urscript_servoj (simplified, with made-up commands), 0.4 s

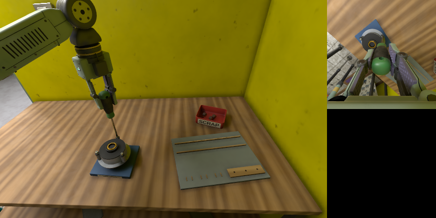R joints -68 114 72 86 66 108 -93, 694 168 247, 0 1 -100, 92 -39 0, 31. Torso joints 608. Base. Camera 359 -165 511, 75 30 -58, 33 -94 -6
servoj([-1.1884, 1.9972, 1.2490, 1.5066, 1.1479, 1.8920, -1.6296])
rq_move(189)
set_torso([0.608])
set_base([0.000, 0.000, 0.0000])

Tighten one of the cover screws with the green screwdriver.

servoj([-1.1693, 1.9293, 1.1912, 1.5055, 1.2077, 1.9452, -0.7134])
rq_move(209)
set_base([0.000, 0.000, 0.0001])
